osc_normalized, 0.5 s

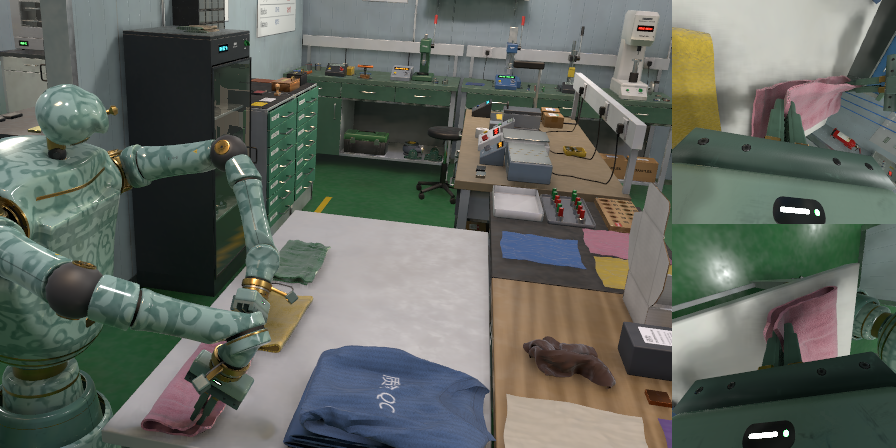R 539 -268 833, -43 0 -90, -90 -1 43, 3. L 537 -27 841, 0 -66 -75, -6 -75 66, 3. Base. Camera 974 -1239 1599, -18 92 -34, 98 21 5

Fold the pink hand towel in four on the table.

[-0.007, -0.003, -0.037, 0.000, 0.000, 0.000, 0.99, 0.004, -0.002, -0.094, 0.013, 0.019, 0.018, 1.00, 0.000, 0.000, 0.000]
